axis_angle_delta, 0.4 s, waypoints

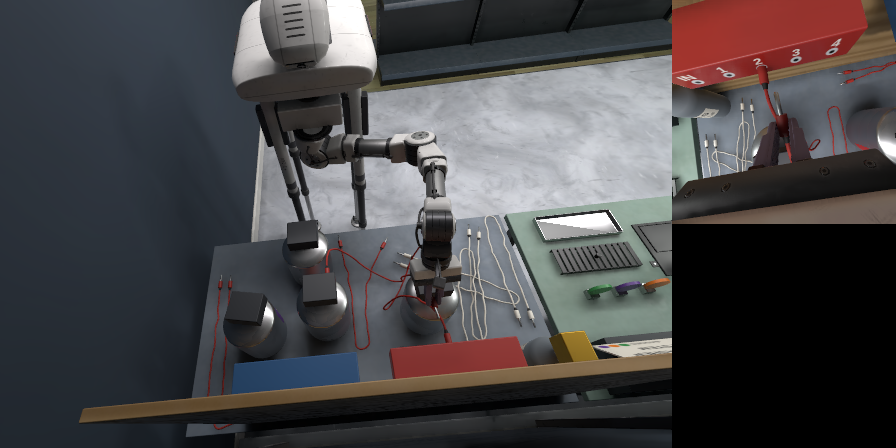R 813 273 1108, 44 0 -90, 2 -100 1, 15. Base. Camera 1067 75 1910, -54 -3 -84, 8 99 -9

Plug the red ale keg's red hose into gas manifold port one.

position: 2.4 9.0 -2.3; rotation: 0.05 0.99 -0.14 8.8; gripper: 0.0
